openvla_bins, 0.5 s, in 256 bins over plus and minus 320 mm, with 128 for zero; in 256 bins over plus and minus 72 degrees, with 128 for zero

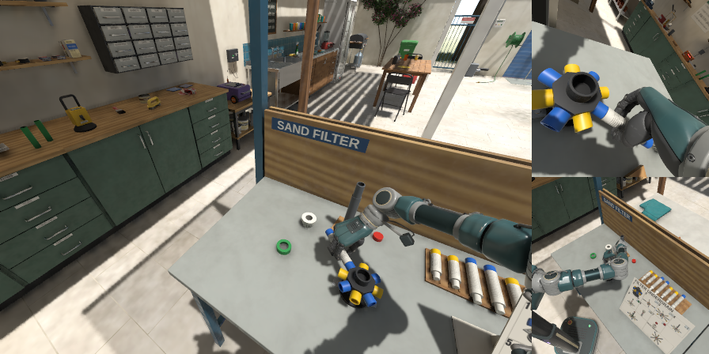R 251 249 682, 0 78 63, -97 14 -18, 26, tips 14 26 124, 24 67 125, 6 67 126, -10 43 56, -22 42 51. Base. Camera 684, 0 -79 -61

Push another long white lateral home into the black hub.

128 121 123 128 128 128 82 128 127 128 128 129 128 128 129 128 128 127 131 128 128 129 128 128 128
